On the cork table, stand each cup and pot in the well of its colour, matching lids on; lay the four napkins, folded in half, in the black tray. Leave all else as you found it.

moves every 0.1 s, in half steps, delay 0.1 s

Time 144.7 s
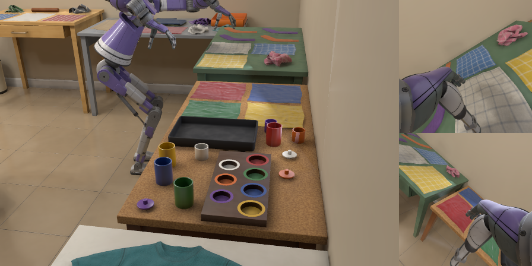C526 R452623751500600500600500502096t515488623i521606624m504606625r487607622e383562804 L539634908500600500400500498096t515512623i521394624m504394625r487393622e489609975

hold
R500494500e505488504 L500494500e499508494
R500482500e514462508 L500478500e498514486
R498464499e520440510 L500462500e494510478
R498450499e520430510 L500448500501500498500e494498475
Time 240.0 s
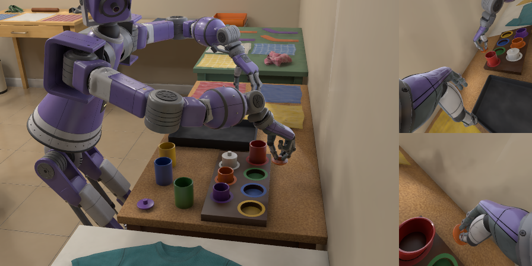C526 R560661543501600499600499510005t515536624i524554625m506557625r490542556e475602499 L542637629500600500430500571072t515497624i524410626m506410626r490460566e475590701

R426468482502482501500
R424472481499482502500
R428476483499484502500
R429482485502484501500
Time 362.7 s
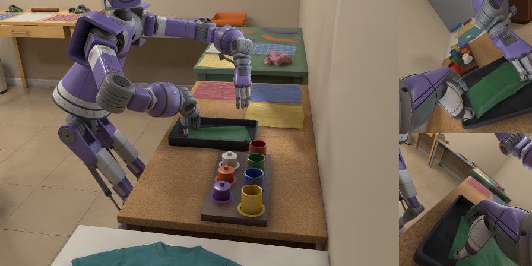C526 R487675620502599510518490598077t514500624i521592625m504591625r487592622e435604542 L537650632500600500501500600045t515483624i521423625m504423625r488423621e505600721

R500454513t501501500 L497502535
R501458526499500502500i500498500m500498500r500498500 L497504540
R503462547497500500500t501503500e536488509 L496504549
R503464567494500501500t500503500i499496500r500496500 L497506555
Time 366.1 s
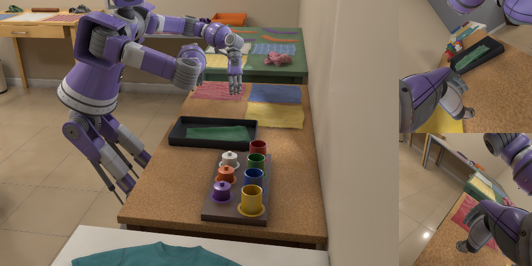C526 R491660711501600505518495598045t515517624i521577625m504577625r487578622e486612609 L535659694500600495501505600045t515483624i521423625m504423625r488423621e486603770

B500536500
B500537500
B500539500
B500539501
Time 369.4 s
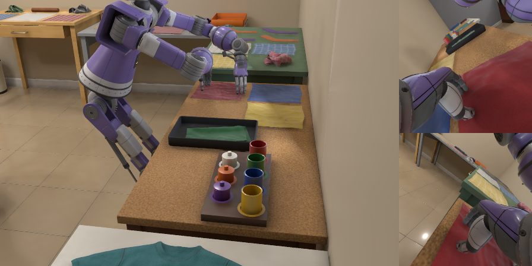C526 R502678760501600504519496598045t515517624i521577625m504577625r487578622e491622660 L546678743500600495501505600045t515483624i521423625m504423625r488423621e497612816

R500510500 L500510500
L500508500
hold
L500508500500500500500
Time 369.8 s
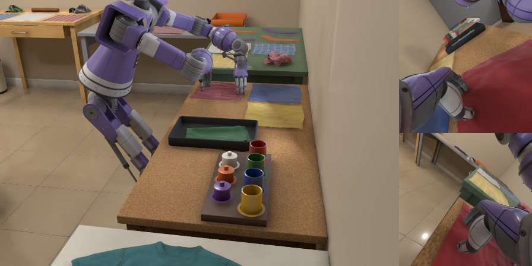C526 R502679760501600504519496598045t515517624i521577625m504577625r487578622e491623660 L546679742500600496501504600045t515483624i521423625m504423625r488423621e497613816

Lt499500500
Rt500502500i500498500m500497500r500497500 Lt499497500i500503500m500502500r500502500
Rt501504500m500499500r500494500 Lt500495500i500502500r500506500
Rt501510499i500494499m500497499r500494500 Lt500490499i500505499m500503499
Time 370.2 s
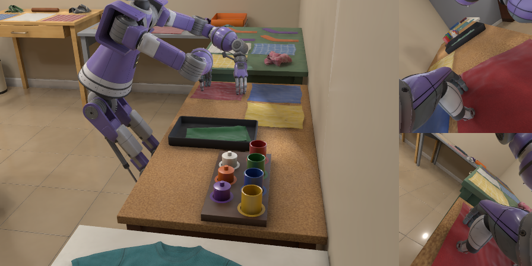C526 R502679760501600504519496598044t515517624i521576625m504576625r487576622e491622660 L546679742500600496501504600044t515483624i521424625m504424625r488424621e497612816

Rt501516498i500492499m500496499 Lt500484498i499507499m500504499r500505500
R500506500t501517497i500492499r500498500 Lt501483497i499507499
Rt502518496i500491498m500495499r500497500 Lt501478495i500509498m500505499r500502500
Rt500493502i500504501m500500501r500501500 Lt501485497i500506499m500505499r500503500
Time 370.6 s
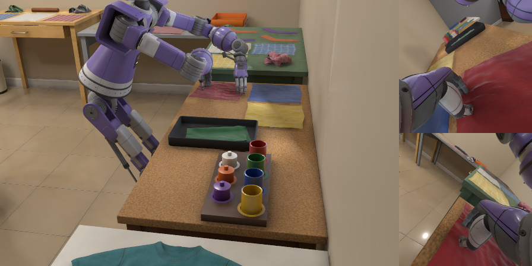C526 R502679760501600504519496598024t515531622i521567624m504572624r487571622e491623660 L546679743500600496501504600027t516472623i520432624m504428625r488429621e497612816

Rt499486503 Lt499511503i501495502m500499501r500498500
Lt499517504i500493502
Rt499486502 Lt499515503i500492502m500496502
Rt500494501i500498500m500497500r500498500 Lt499510502i500499500m500501500r500501500
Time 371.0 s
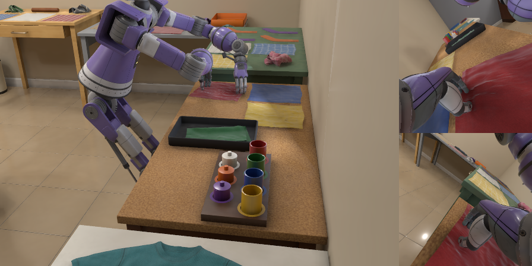C526 R502679760501600505519495598031t515527623i521572625m504572625r487572622e491623660 L546679742500600495501505600026t516470623i521430625m504429625r488428621e497613816

Rt500501501m500499500r500494500 Lt499509502i500502500
Rt500499501m500498500r500498500 Lt499509502m500503500
Rt500501500i500498500r500496500 Lt499510502
Rt500498500i500499500r500502500 Lt499511502
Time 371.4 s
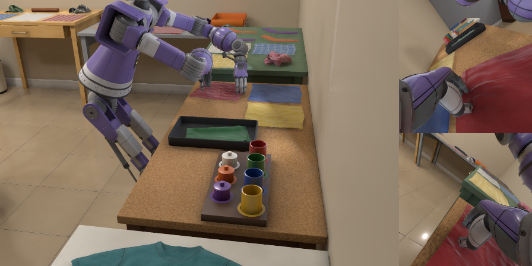C526 R502679760501600504519495598028t515527624i521569625m504570625r487568622e491623660 L546679742500600495501505600026t516472624i521431625m504431626r488430621e497613815

Rt500499500r500497500 Lt499504501i500501500r500505500
Rt500504499i500498499m500498499r500497500 Lt500497499i500503499m500502499r500507500
Rt500499501i500498500m500498500r500499500 Lt500492498i500506499m500503499
Rt500502500i500498500m500499500r500498500 Lt500490498i500506499m500504499
Rt501509498i500495499m500498499r500498500 Lt500492498
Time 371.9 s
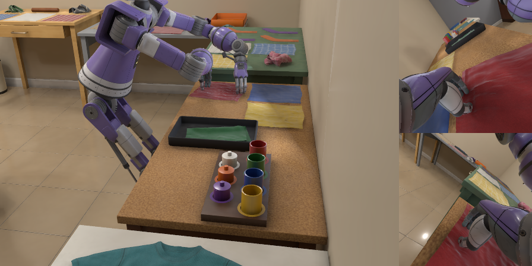C526 R502679760501600504519496598026t515527624i521567625m504568625r487566622e491623660 L546679742500600496501504600022t516470623i521434625m504432625r488436621e497613816

Rt500500501i500499500m500499500r500501500 Lr500501500
Rt500500501r500498500 Lt501493498i500504499m500503499r500502500
Rt501506499i500497500m500498500r500498500 Lt501494499
Rt501516495i500490497m500494498r500496500
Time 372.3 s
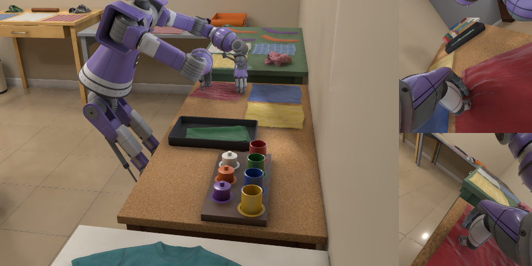C526 R502679760501600504519496598022t515529624i521565625m504567625r487565622e491623660 L546679742500600496501504600010t516463621i521439624m504436624r488437621e497613816

Rt500500501i500499500m500499500r500501500 Lt500499500m500501500r500502500
Rt500499501i500501501r500498500 Lt499512504i500495502m500499502r500497500
Rt500502500i500499501m500499501r500498500 Li500494502
Rt499491502i500502501m500500501r500502500 Li500494502m500498501
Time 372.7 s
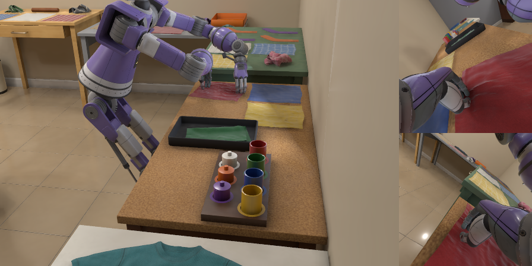C526 R502679760501600505519495598012t516537623i521562625m504565625r487563622e491623660 L546679742500600495501505600007t516461622i521440624m504437624r488439621e497613816

Rt499494502i500501501r500500499 Lt499504501i500499500m500499500r500503500
Rt500500501i500499500m500499500r500497500 Lt499499500i500504499m500501500r500506500
Rt500506499i500494499m500498499 Lt500495498i500506498m500503499
Rt501508498i500494498m500497499r500496500 Lt500494498i500506498
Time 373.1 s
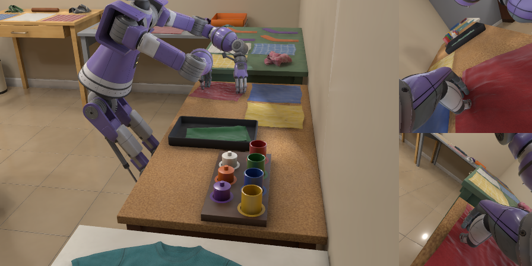C526 R502679760501600505519495598013t515536623i521562626m504564625r487562621e491623660 L546679742500600495501505600012t516463623i521436625m504436625r488439621e497613816

Rt500505499r500497500 Li500503499
Rt501506498i500496499m500497500 Lt501492497i500505499m501503499
Rt500505498 Lt502485494i499509497m501506498
Rt500505498m500498499r500499500 Lt499509504i500498502m500502501r500498500
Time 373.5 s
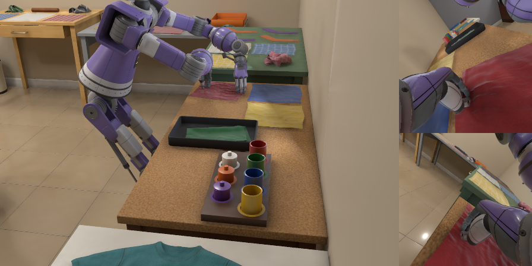C526 R502679760501600504519496598002t516542622i521556624m504561624r487557622e491623660 L546679742500600495501505600001t516457621i521442623m504438624r488442621e497613816

R500502500t500503499r500499500 Lt499506503i500497501m500498501r499500500
Rt499491503i500505501m500499501r500503500 Lt500497499i500503499m500500501r500502500
Ri500506502 Lt499505502i500496501m500498501r500501500
Rt499497503i500500502m500498502r500495500 Lt500498499i500501500m500501500r500502500
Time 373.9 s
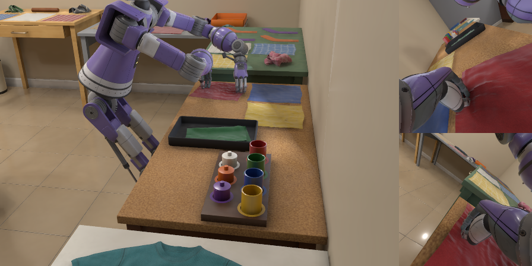C526 R502679760501600505519495598000t516543622i521555624m504559624r487557622e491623660 L546679743500600496501504600001t516458622i521443624m504440624r487442621e497613816

Rt500499502i500498501m500496501r500495500 Lt501490496i500506498m500503499
Rt500500501i500496500m500495500r500494500 Lt503478489i500513495m500507497
Rt500503501i500494500m500494500r500494500 Lr500501500
Rm500494500
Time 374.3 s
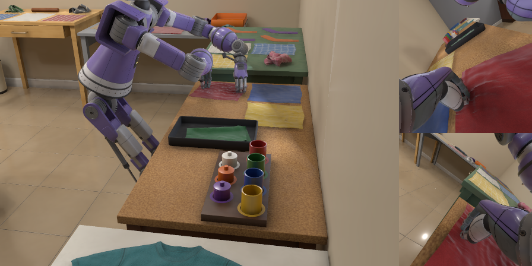C526 R502679760501600505519495598000t515541624i521555626m504556626r487553622e491623660 L546679742500600495501505600000t515452620i521444623m504443623r487443621e497613816

Rt500504501i500494499m500494500r500495500 Lt500509505i499499502m500500503r500504500
Rt500505499i500494498m500494499 Lt500508505i499500502r500505500
Rt501508497i499492497m500497498 Li499501501m500501502
Rt502520491i498486494m501494496 Lt500500502i500503501m500504501r500505500
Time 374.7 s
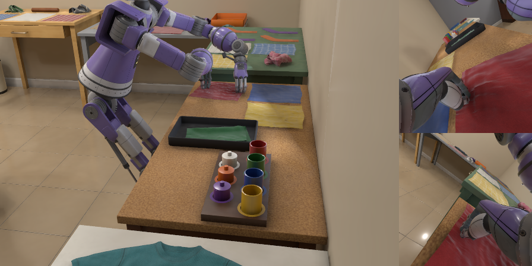C526 R502679760501600505519495598000t515542625i522551626m504549626r487547622e491623660 L546679742500600495501505600000t515456623i521445625m504445625r487448621e497613816

Rt504531485i498480491m501492495 Lt500498501i500504500r500505500
Rt504533483i498479490m501492495 Lt500497501i500505500m500505500
Rt505531484 Lt500496500i500507499m500506500
hold
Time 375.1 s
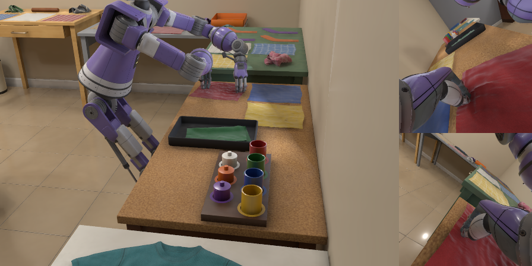C526 R502679760501600504519496598000t514545624i521551626m505548625r487547622e491623660 L546679742500600495501505600000t515456625i521446626m504449626r487453622e497613816

Lt501489496i499507497m500503498
Lt502477491i498513494m500506496
Lt504466484i498519491m501508494
Lt504466483i498521491m501509495
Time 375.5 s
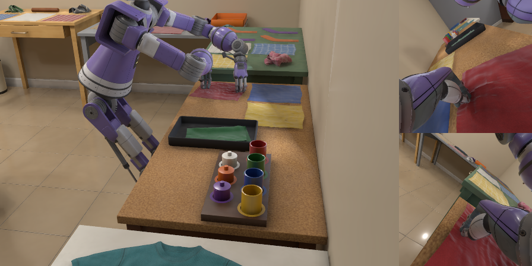C526 R502679760501600504519496598000t515545624i522551626m505549625r487547622e491623660 L546679743500600496501504600000t515455625i521447626m504451625r487453621e497613816

hold
hold
hold
hold
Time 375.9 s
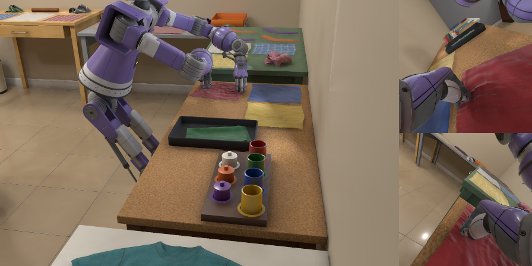C526 R502679760501600504519495598000t515545624i522551626m505549625r487547622e491623660 L546679742500600495501505600000t513451624i522448626m503452625r487453621e497613816

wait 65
R502498501 L499500502
R502492501t504529485i497480490 L499492502t505470485i498519492m502508496
R502486501t503521490i498486494m499495497r500502500 L500488500t504480490i498512495m501504497r500497500
R500484500t502507497i499495497m499499499r500504500 L501484498t502493497i499509497m501502499e503486502
R500490500t501491501i499506500m499508501r500511500 L500490500t502507500i501498499m500493501r500493500
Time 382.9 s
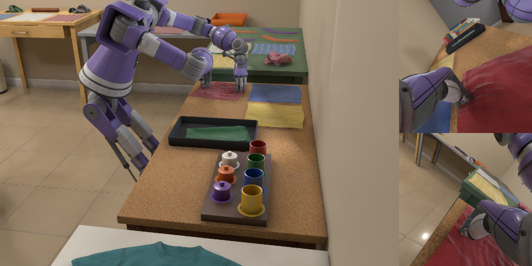C526 R502677760501600504519496598000t515546624i523551626m504549625r487548622e491622660 L546677743500600496501504600000t513452624i520447626m503452625r487452621e497612816

R502496501500502500500t500495501i499502500m500504501r500505500 L499496502500502500500t502504501i500501500m500498501r500498500
R500500503497504500500t500491501i500506500m500508501r500507500 L496502502502504501500t501509500i500495500m500493501r500494500
R500500503497504500500t500497500i499502500m500502500r500501500 L497500500503504500500t500505500i500500499m500498500r500498500
Rt500493500i499507500m500507500r500507500 L499500502503504500500t500508500i500494500m501493500r500492500
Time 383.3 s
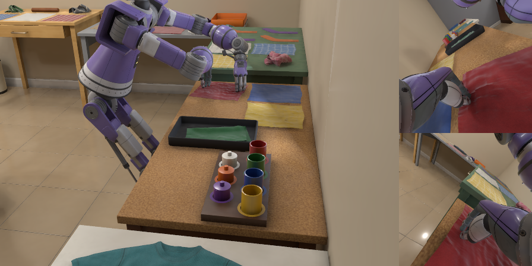C526 R502676760501600503520497598003t515538625i522555626m504556626r487556622e491621660 L546676743500600496503504600000t515459625i521445627m503447626r487446621e497611816

R502500501500504500500t500499500i499501500m500501500r500501500 L499500502503504500500t500501500i500499499m501500500r500499500
R502500501499504502500t500494500i500506500m500506500r500506500 L497500500502504501500t500505500i500493500m500495500r500495500
R502500501497504500500t500499500i500501500m500501500r500501500 L497500500500504500500t501500500i500497499m500500499r500501500
Rt500493500i500507500m500507500r500507500 L497500500500504500500t500506500i500491499m500494500r500494500
